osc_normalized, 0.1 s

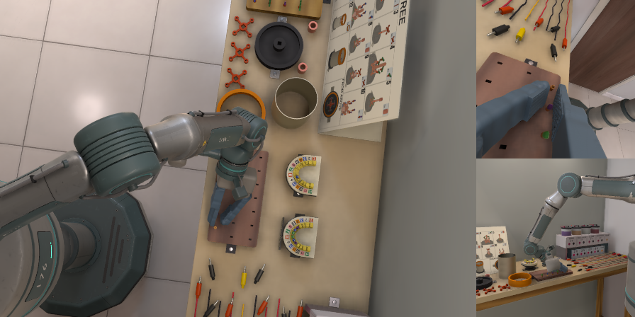R 519 152 35, -16 -78 -60, -98 6 18, 11. Base. Camera 559 135 1301, 0 13 -99, 99 13 1

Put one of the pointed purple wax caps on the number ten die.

[-0.001, -0.001, 0.003, -0.003, 0.003, -0.001, 0.84, 0.000, 0.000, 0.000]
